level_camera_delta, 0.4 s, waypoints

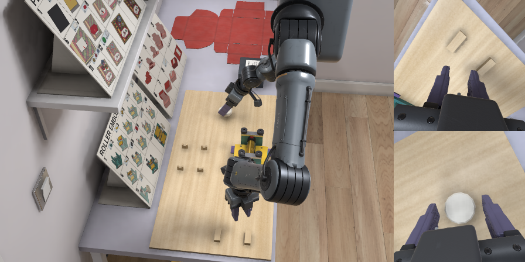R 71 1440 1579, -45 87 19, 39 0 92, 72. L 96 1381 1002, 0 100 0, -93 0 -37, 32. Base. Camera 1498, -2 71 71, 100 3 0

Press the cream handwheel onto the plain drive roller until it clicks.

R500525499500500499500 L500499500 B500500500
